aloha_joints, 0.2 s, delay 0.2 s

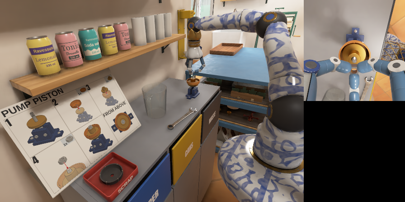R joints 66 48 70 76 -45 85 -158, 521 -248 138, 0 -1 -100, -93 36 -1, 12, tips 0 -14 131, 12 7 132, -11 6 132. Torso joints 510. Base. Camera 62 588 485, 61 -64 -48, -75 -66 -8
[1.156, 0.830, 1.230, 1.326, -0.782, 1.490, -2.766, 0.08, 0.000, -0.014, 0.131, 0.012, 0.007, 0.132, -0.011, 0.006, 0.132, 0.510, 0.000, 0.000, 0.000]

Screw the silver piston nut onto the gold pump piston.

[1.164, 0.845, 1.219, 1.358, -0.789, 1.453, -2.758, 0.00, 0.000, -0.004, 0.124, -0.004, -0.002, 0.119, 0.005, -0.003, 0.119, 0.510, 0.000, 0.000, 0.000]
